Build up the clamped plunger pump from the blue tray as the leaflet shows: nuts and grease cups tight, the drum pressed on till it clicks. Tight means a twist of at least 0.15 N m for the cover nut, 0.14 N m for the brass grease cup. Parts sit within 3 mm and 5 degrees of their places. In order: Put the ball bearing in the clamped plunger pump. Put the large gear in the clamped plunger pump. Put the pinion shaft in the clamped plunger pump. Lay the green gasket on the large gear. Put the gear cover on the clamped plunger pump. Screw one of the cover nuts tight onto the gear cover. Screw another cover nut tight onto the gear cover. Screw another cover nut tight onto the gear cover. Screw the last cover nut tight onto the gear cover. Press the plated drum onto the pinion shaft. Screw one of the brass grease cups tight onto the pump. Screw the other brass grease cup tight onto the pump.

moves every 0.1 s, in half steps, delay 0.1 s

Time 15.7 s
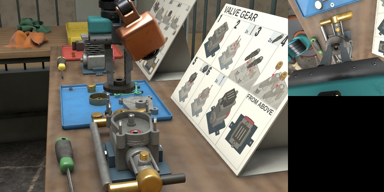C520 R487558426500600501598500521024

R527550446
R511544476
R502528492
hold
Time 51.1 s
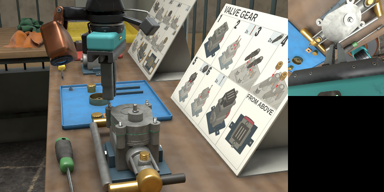C520 R483563419500600500485500401009

hold
hold
hold
R498500500
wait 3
R498506500
R498514500
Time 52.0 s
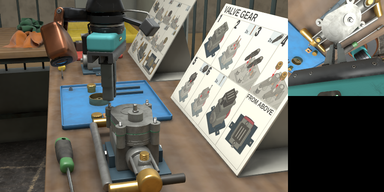C520 R483563419500600500485500401009

R498520500
R498518500
R498512500
hold
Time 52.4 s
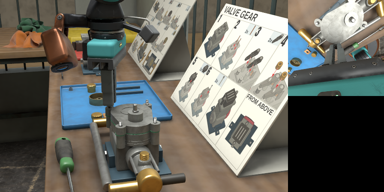C520 R483566419500600500485500401009

hold
R500502500500546500500
R500502500500592500500
R500502500500632500500
